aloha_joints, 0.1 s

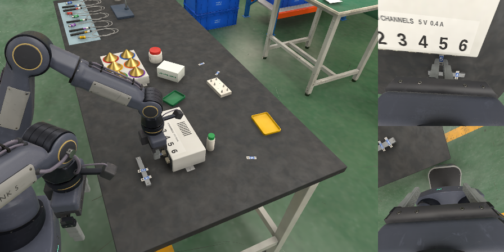R joints -47 22 6 98 -14 77 58, 307 37 188, 0 0 -100, 0 -100 0, 110. L joints 7 27 -1 94 -23 58 19, 481 307 42, 0 1 -100, 27 -96 -1, 9. Torso joints 405. Base. Camera 492 -322 784, 11 70 -70, 99 -14 1
[0.121, 0.479, -0.026, 1.632, -0.405, 1.015, 0.339, 0.08, -0.826, 0.381, 0.101, 1.711, -0.252, 1.345, 1.018, 1.00, 0.405, 0.000, 0.000, 0.000]

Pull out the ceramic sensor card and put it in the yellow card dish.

[0.119, 0.458, -0.026, 1.668, -0.405, 1.004, 0.344, 0.06, -0.826, 0.381, 0.101, 1.711, -0.252, 1.345, 1.018, 1.00, 0.405, 0.000, 0.000, 0.000]
